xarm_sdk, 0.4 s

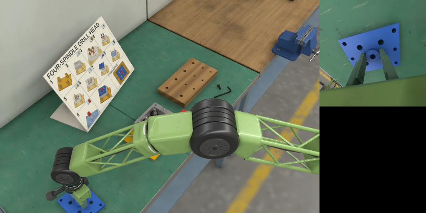R 1081 320 15, 0 0 -100, 90 -44 0, 35. Base. Camera 633 786 1202, 21 -62 -75, -95 -32 0
arm.set_servo_cartesian([1081.3, 320.2, 14.6, 179.9, -0.1, 63.9])
arm.set_gripper_position(289)
base.move(0.0, 0.0, 0.0)

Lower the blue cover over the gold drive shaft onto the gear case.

arm.set_servo_cartesian([1073.7, 300.8, 38.0, 180.0, 0.0, 59.6])
arm.set_gripper_position(192)
base.move(0.0, -0.1, 0.0)
